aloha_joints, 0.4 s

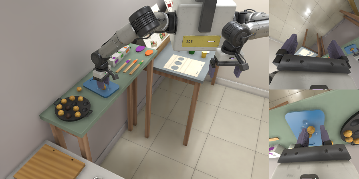R joints 117 12 122 124 -95 -46 -4, 259 -543 997, 0 0 -100, 85 -53 0, 36. L joints 114 14 -97 90 114 -89 75, 493 -12 1230, 0 0 -100, 0 -100 0, 94. Torso joints 550. Base. Camera 1282 -386 1793, -77 1 -63, 1 100 0
[1.997, 0.243, -1.700, 1.578, 1.983, -1.549, 1.305, 1.00, 2.039, 0.201, 2.126, 2.164, -1.651, -0.798, -0.067, 0.39, 0.550, 0.000, 0.000, 0.000]

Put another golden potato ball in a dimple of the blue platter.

[1.997, 0.243, -1.699, 1.578, 1.983, -1.549, 1.305, 1.00, 1.978, 0.181, 2.114, 1.900, -1.823, -0.888, 0.182, 0.39, 0.550, 0.000, 0.000, 0.000]
